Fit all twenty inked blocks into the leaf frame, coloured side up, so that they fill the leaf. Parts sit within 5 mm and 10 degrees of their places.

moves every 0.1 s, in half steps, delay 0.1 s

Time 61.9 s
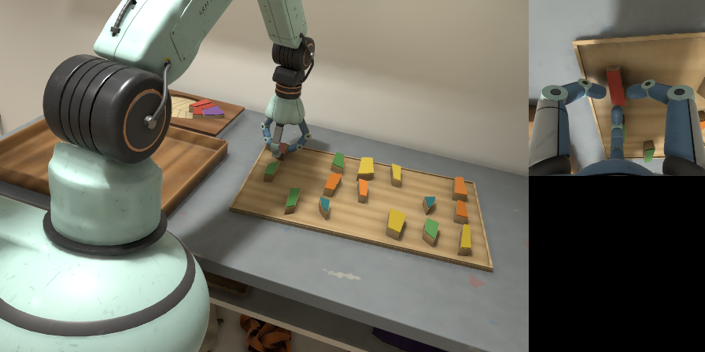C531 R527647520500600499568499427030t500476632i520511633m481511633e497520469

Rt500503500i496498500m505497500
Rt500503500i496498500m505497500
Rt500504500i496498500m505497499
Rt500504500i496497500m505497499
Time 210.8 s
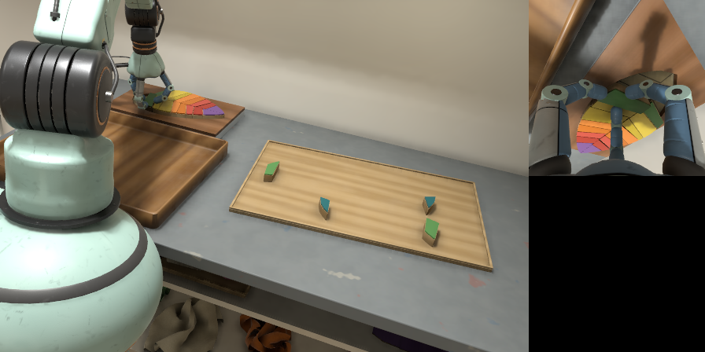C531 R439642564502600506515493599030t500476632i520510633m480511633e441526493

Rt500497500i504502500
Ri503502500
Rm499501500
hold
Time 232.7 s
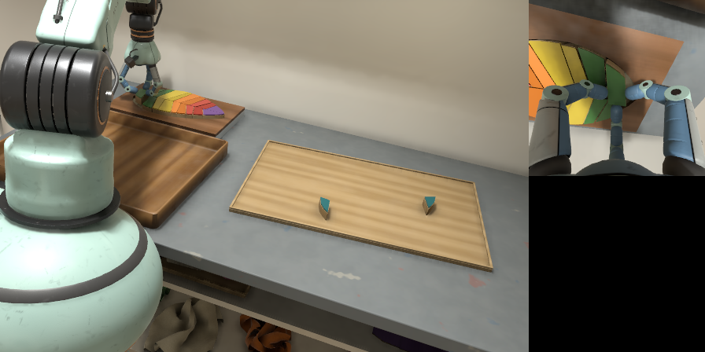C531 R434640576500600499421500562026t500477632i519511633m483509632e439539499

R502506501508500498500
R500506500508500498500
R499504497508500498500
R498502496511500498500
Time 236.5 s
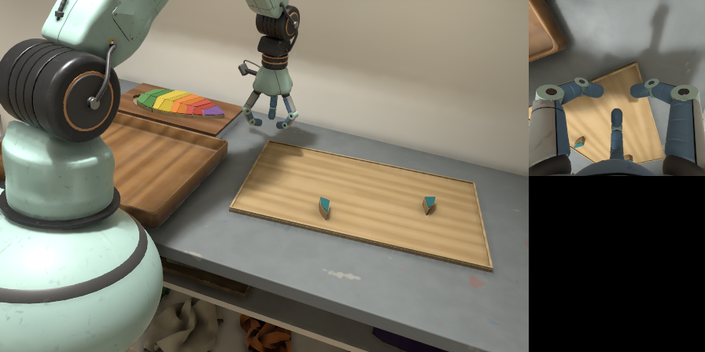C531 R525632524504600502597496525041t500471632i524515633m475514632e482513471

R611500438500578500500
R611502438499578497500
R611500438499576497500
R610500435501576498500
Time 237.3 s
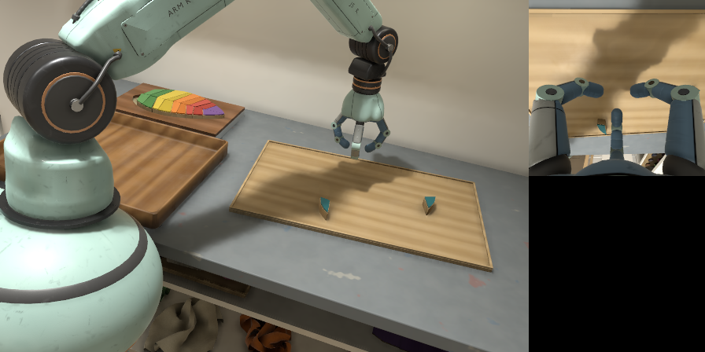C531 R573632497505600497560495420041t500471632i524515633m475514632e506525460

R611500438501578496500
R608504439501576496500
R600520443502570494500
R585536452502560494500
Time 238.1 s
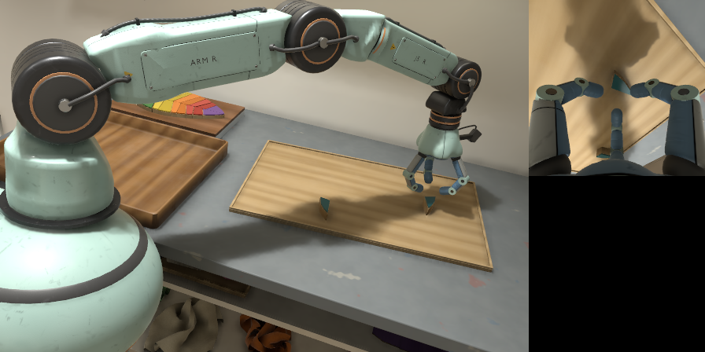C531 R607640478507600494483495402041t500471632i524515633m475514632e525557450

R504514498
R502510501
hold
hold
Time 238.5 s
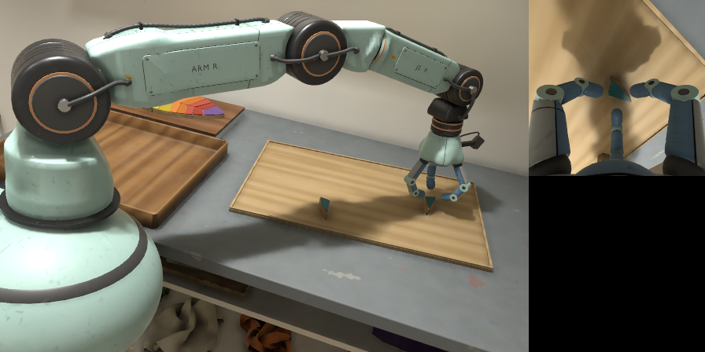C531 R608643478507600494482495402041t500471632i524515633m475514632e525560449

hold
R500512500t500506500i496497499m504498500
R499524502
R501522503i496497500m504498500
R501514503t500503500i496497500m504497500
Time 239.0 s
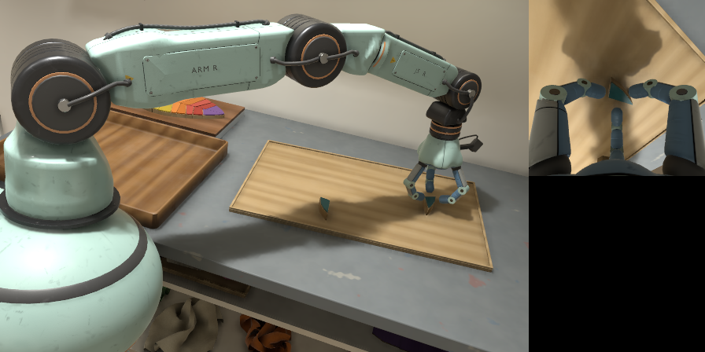C531 R607646478507600494482495402033t500476632i521513632m478513633e526562449

R500508500i496498500m504497500
Rt500502500i496498500m504498500
Rt500503500i496498500m504498500
Rt500503500i496498500m504498500
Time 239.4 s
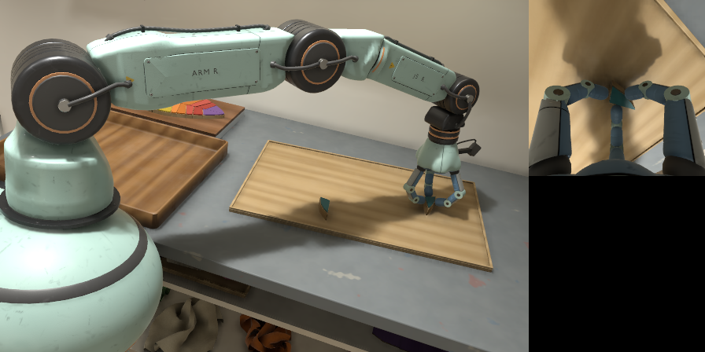C531 R608647478507600494482495402024t500479632i517510632m483510633e526563449

Rt500504500i496497500m504498500
Rt500504500i500499500m500500499
Rt500500499i498499499m502499499
Rt500502498i495498497m505497497
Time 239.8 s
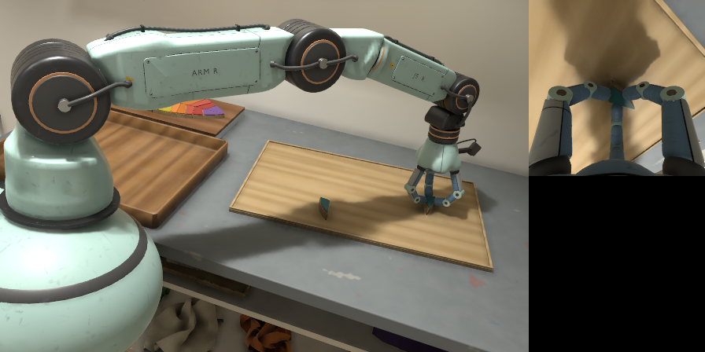C531 R608647478507600494482495402020t500482633i516509633m484509633e526563449

Ri494497496m506497497
Ri495498497m505498498
R500500500
R500492500
R500482500m505498497
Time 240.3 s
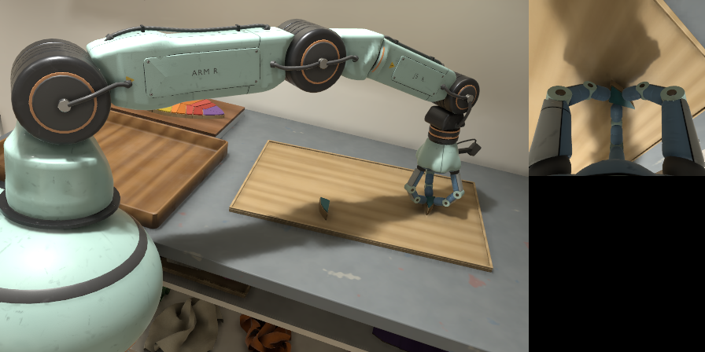C531 R607647478507600494482495402020t500481632i515509633m485508633e526562449

R500468500
R496460502500498500500
R482454512500492500500
R462452523499484502500
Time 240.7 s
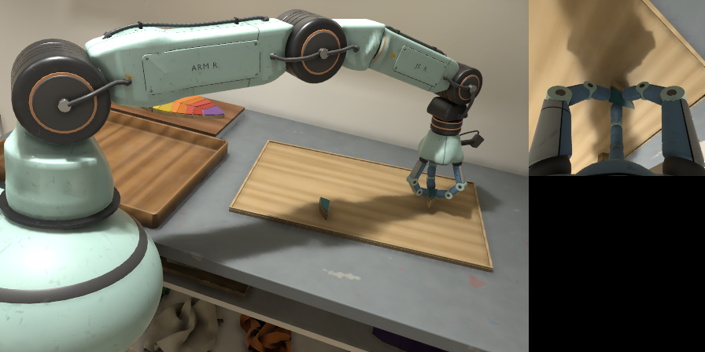C531 R607640478507600494483496402020t500481632i515509633m485508633e524554450

R439450538496474502500i495497497m506498497
R419452551496466502500t500503498m506498496
R404458558498460503500i494497496
R395466564497456505500
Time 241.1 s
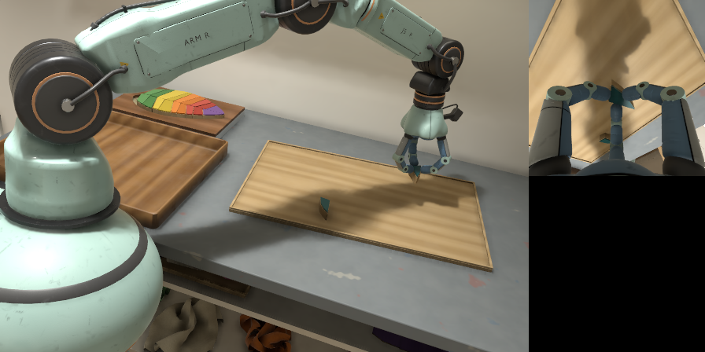C531 R593629487507600494504494400019t500481632i515508633m485508633e514533456

R394480565497454505500
R394494565497454505500
R393500567498454506500i494497497
R394500565498456506500
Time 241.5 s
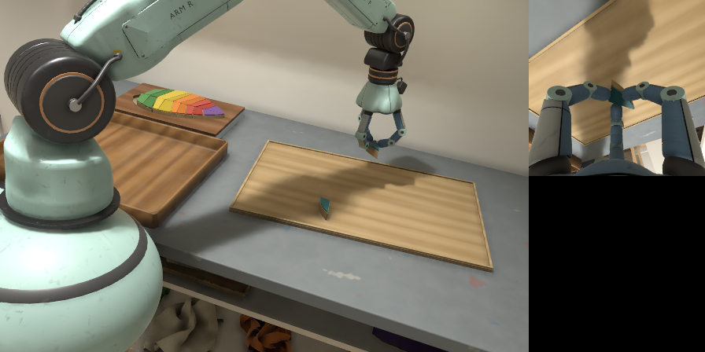C531 R569626501507600494538492408019t500481632i515508632m485508633e501521462

R395500564498456503500
R394500565498454503500
R394500565499456504500
R394500565499456504500
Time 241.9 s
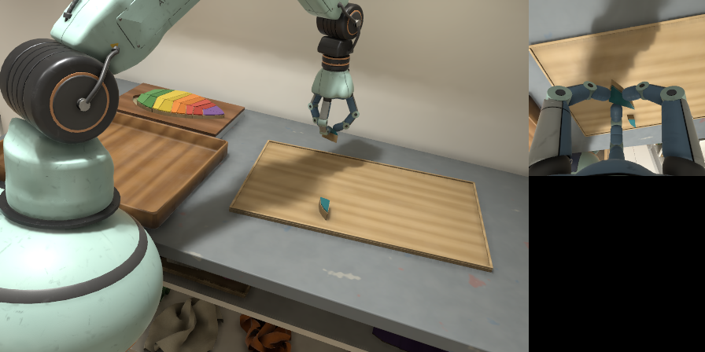C531 R546626515506600495567492426019t500481632i515508633m485508633e489515468

R394500565497454505500
R394500565497454505500
R395500564499456504500
R392500564499456504500
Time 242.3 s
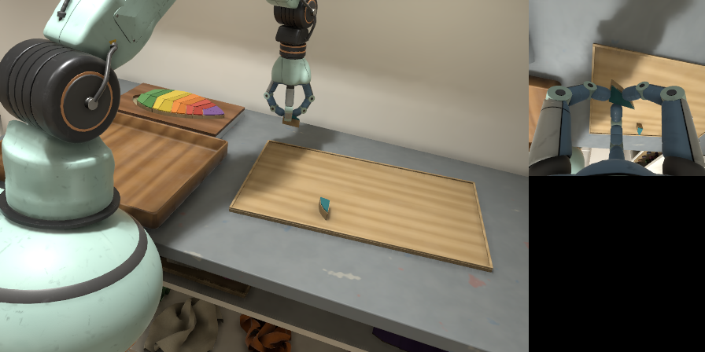C531 R524626529505600495588493453019t500481632i515508633m485508633e479514474

R392500564499454504500
R394500565498454503500
R394500565498456503500
R395500564499456504500
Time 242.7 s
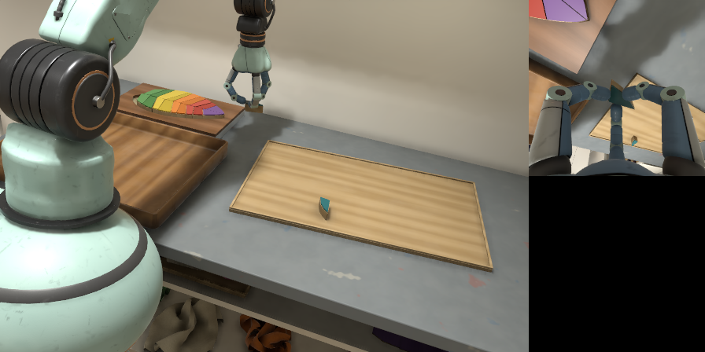C531 R501626543505600495599494485019t500481632i515508633m485508633e468515481

R395500564499454504500
R394500565501454503500
R394500565501456503500
R392500564499454504500m507499496
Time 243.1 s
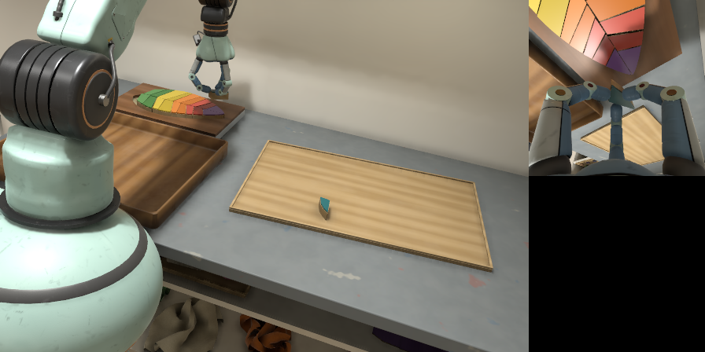C531 R478626557505600496598496520019t500481632i515508633m485508633e457520488

R393500562499454504500
R394500565501454503500
R395500564501456503500
R396504562499456504500
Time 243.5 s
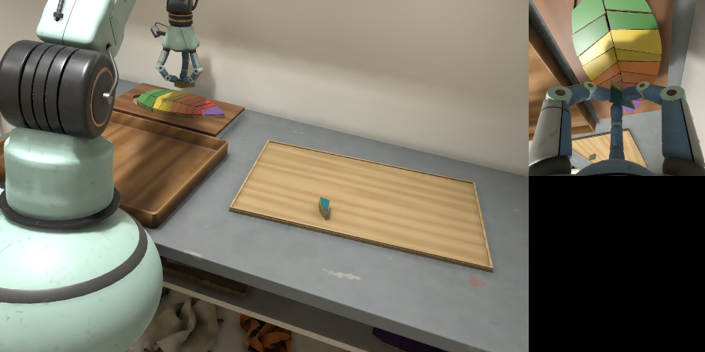C531 R455626571504600496586499552020t500482632i515508633m485508633e446531495

R405520556501460503500
R417534550501464503500
R438534537501474503500
R457528526502482501500
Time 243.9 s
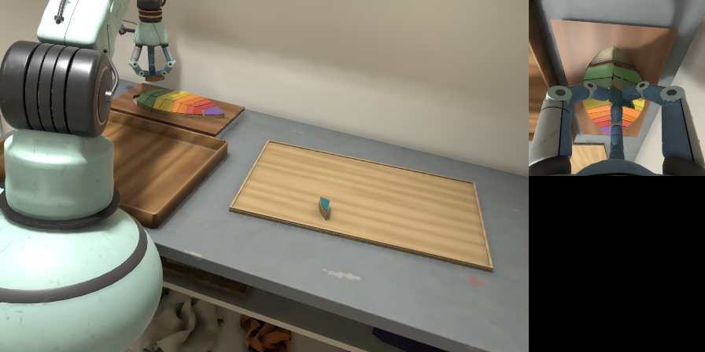C531 R435630583503600496568501574019t500482632i515508633m485508633e437549502

R477522516502490501500
R491520506500496500500
R498514503500498500500
R499508502
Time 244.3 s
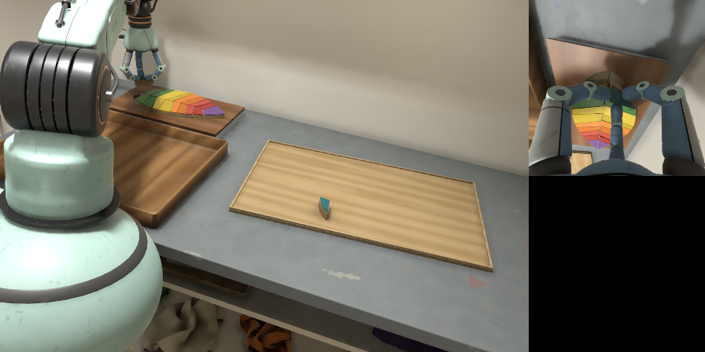C531 R431635586503600496563501578019t500482632i515508633m485508633e435556503

R500504500
hold
hold
R500514500498500499500
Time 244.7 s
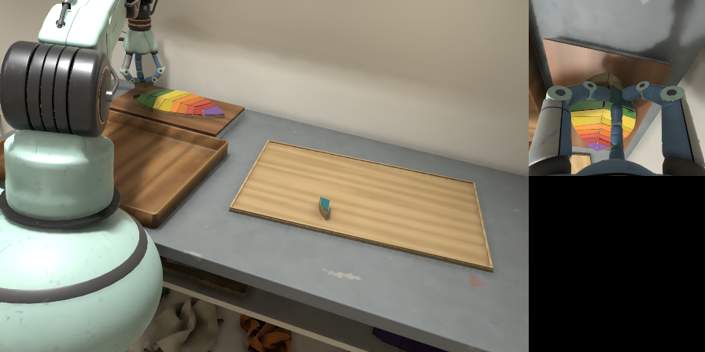C531 R431636586503600496562501578019t500482632i515508633m485508633e435556503

R499528497498502496500t500502499i493498496
R499524494
R498510489
R498506492
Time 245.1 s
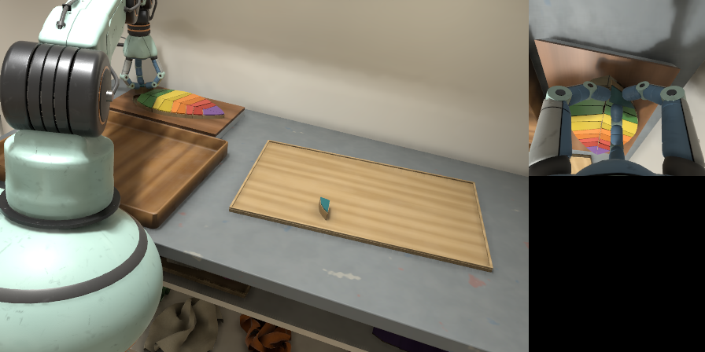C531 R431640585505600495563501578020t500482632i515509633m485508633e435557503

R499508497
R500510500
R500508500
R499506502497500498500
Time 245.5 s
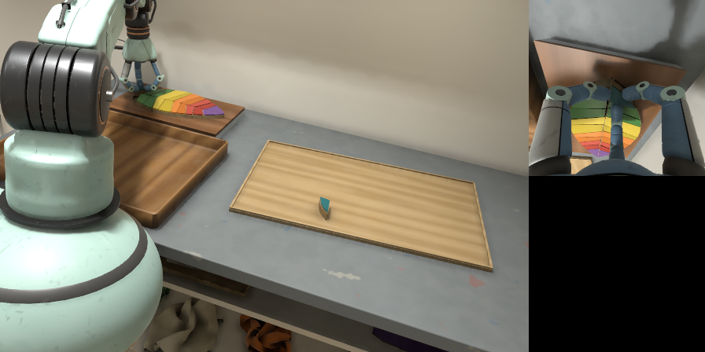C531 R431642584504600495563501578020t500482632i515509633m485508633e435557503

R499502502494500498500
hold
R502502501498500499500
hold
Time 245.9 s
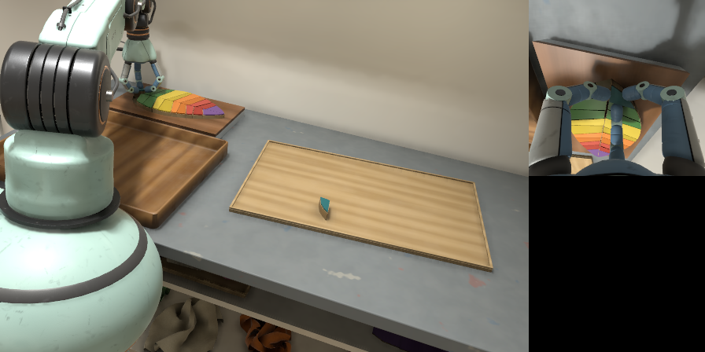C531 R430642584505600493563502578019t500482632i515509633m485508633e434564504

hold
Ri494498496m505499497
Rt500501500i498499499m502500499
Rt500499500i501501500m499501500
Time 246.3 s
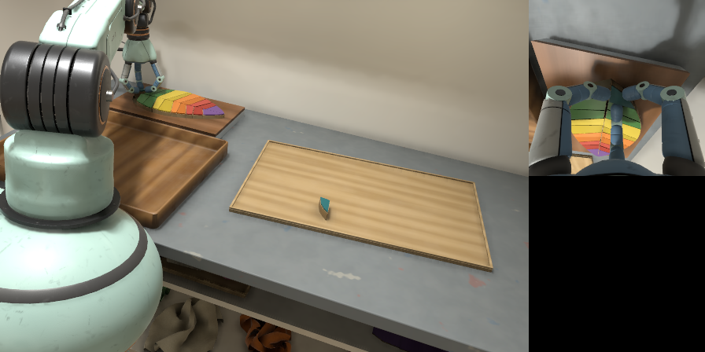C531 R431643584506600493563502578020t500482632i515509633m485508633e434564504

Rt500496500i503502500m497502500
Ri503502500
Rt500498500i503502500m497502500
hold
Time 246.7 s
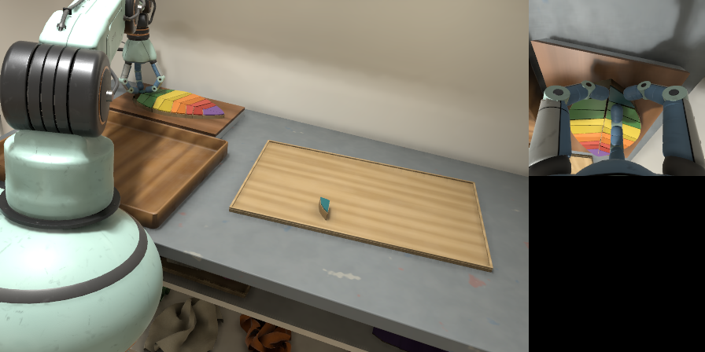C531 R431643584506600493563502578026t500478632i518510633m482510633e434564504

hold
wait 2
R500486500t500493501i506503500m494503500
R502472497
R515462486i505503500m495503500
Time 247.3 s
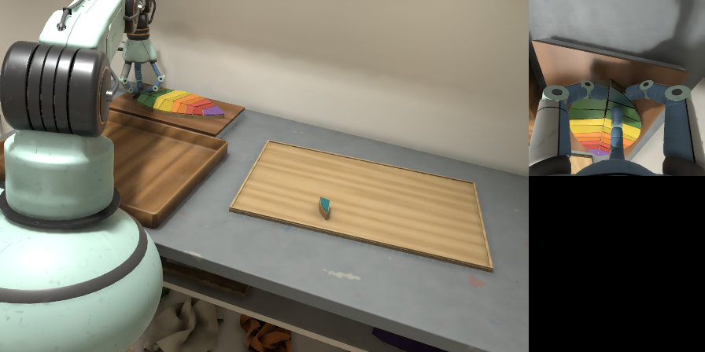C531 R431641584506600493563502578034t500475633i521512633m479512633e434561504

R530460470500504500500t500498500
R551468450502506501500
R568480433502508501500
R580490419500510500500
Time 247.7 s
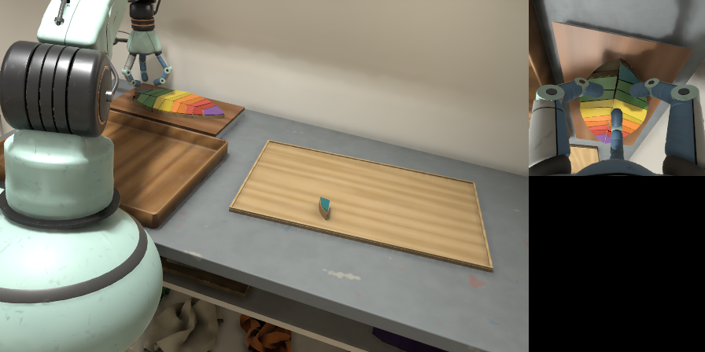C531 R439634576505600494565501576041t500471633i525514633m475514633e441537498

R586496414500510500500
R586500414500510500500
R588500412500510500500
R588500412500510500500
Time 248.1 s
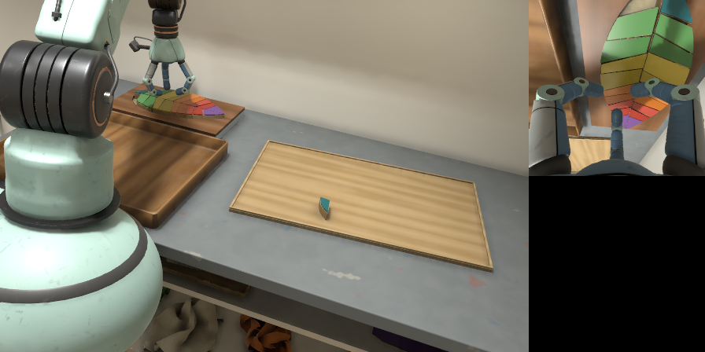C531 R457633558504600495571501571041t500471633i525514633m475514633e451520489

R590500412502512501500
R590500412502512501500
R588500412500510500500
R586500414500510500500
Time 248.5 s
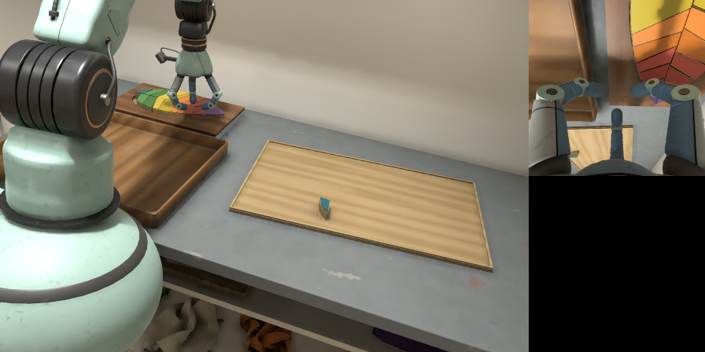C531 R476633539503600496576500565041t500471633i525514633m475514633e460510479

R589500413500510500500
R589500413500510500500
R590500412500510500500
R588500412500510500500
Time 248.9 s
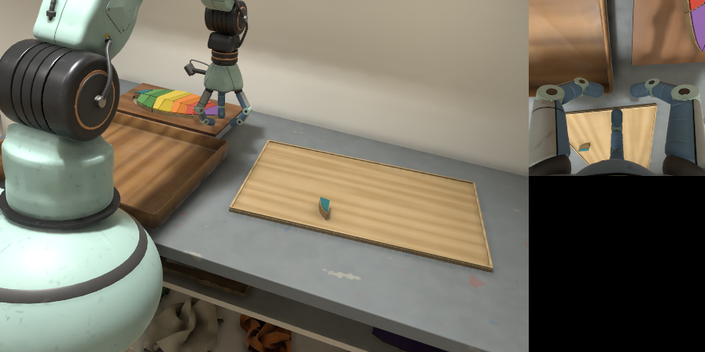C531 R495633520502600497581500559041t500471633i525514633m475514633e470504470

R586500414500510500500
R589500413500512500500
R588500412500510500500
R588500412500510500500
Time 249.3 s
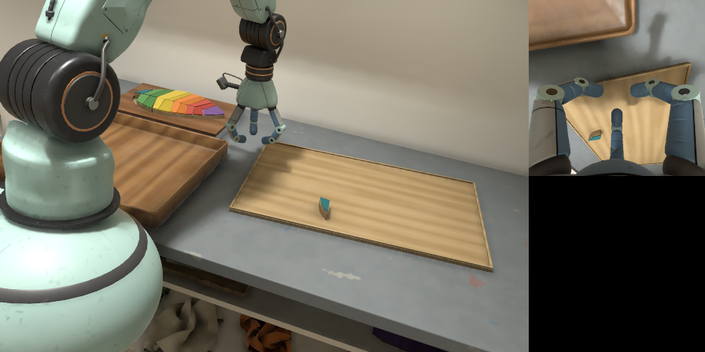C531 R514633501501600498585501552041t500471633i525514633m475514633e479502461

R586500414500510500500
R586500414500510500500
R585502416500510500500
R580516419501510498500
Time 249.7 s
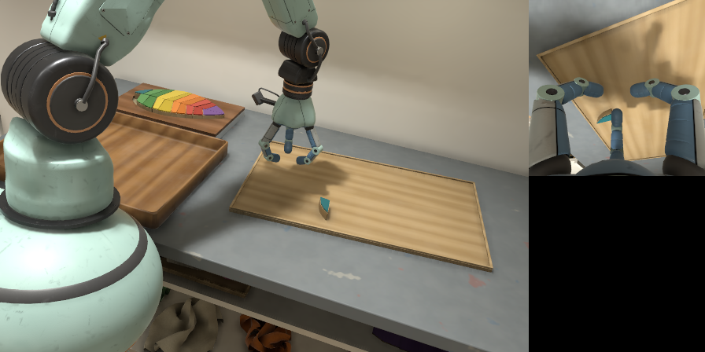C531 R532633482500600499589501546041t500471633i525514633m475514633e489502453

R569532431501508498500
R551534450498506499500
R536526466498504499500
R519520479
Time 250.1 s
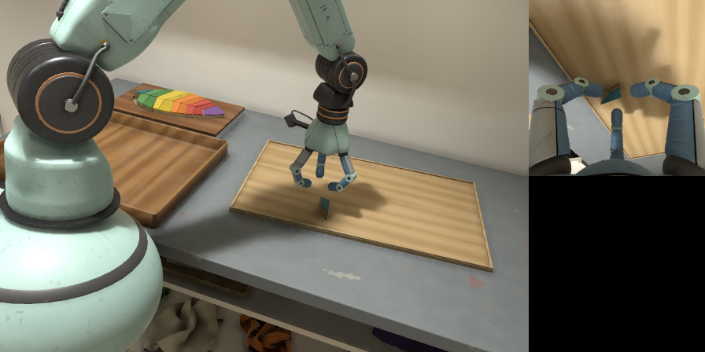C531 R546639469499600499591501541041t500471633i525514633m475514633e498507449

R508518491500502500500
R504514498
R500510500
hold
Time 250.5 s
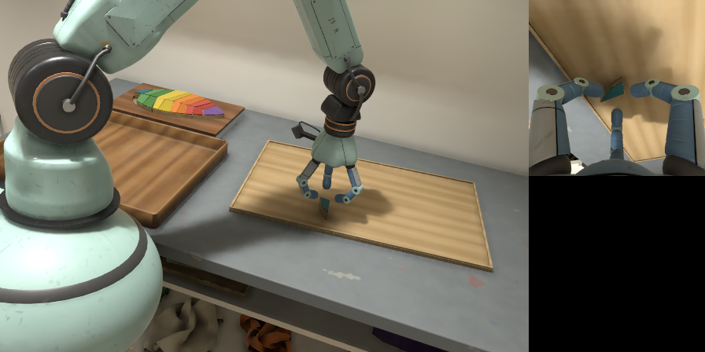C531 R548642467499600499592501540041t500471633i525514633m475514633e500510449

hold
hold
R500510500t500507500i495497500m504497500
R498522499
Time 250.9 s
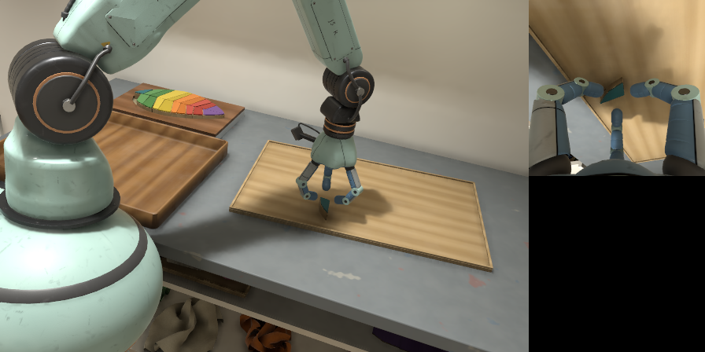C531 R548642467499600499592501540041t500471633i525514633m475514633e501510449

R498522499m504497500
R500514500t500503500i495497500m505498500
Rt500502500i495497500m505498500
Rt500502500i495497500m505498500
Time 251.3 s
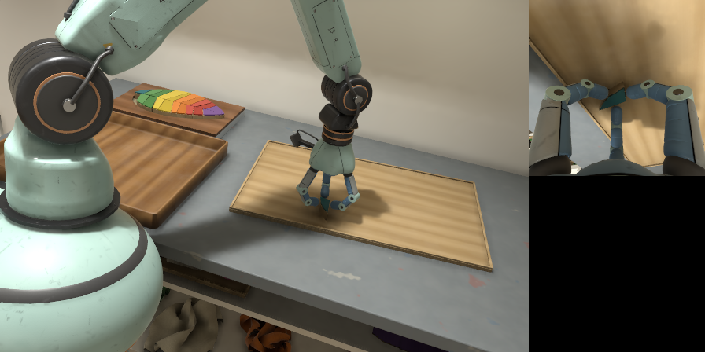C531 R547646467499600499592501540028t500479633i519511633m481511633e502512450

R500500500t500503500i495497500m504497500
Rt500504500i495497500m504497500
Rt500504500i495497500m504497500
Rt500500499i499499499m502499499
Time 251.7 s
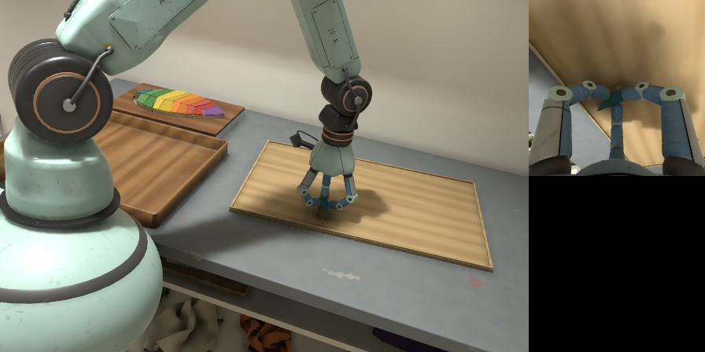C531 R548646467499600499592501540019t500481633i514508633m485509633e502512450

Rt500502497i496498496m504497496
Rt500504497i494497495m506496495
Ri495497496
Ri496497497
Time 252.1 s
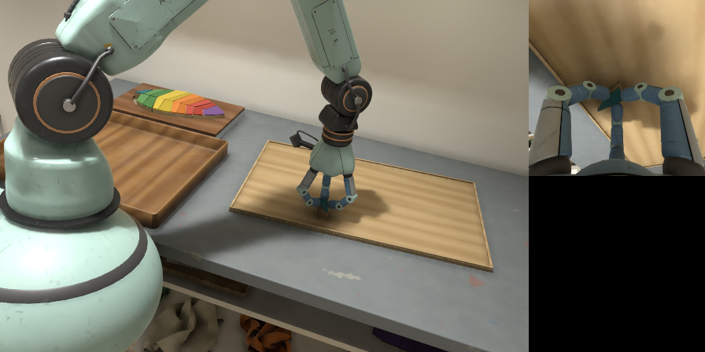C531 R548646467499600499592501540018t500481633i513507632m486509633e502512450

R500498500
R500492500t500504497
R500482500
R500470500
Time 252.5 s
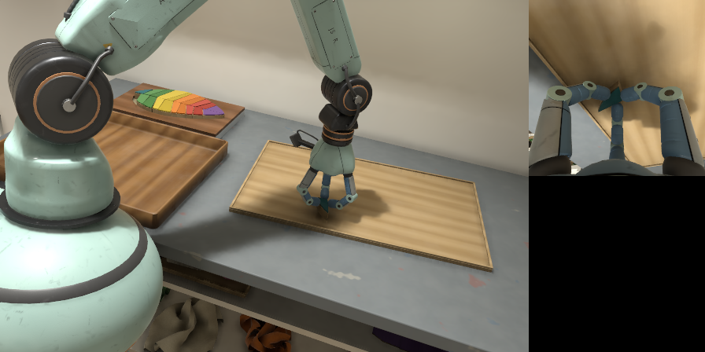C531 R547645467499600499592501540018t500481633i513507632m486509633e501511449

R497460501
R485452514
R470450530
R447452548i496498498m504495497
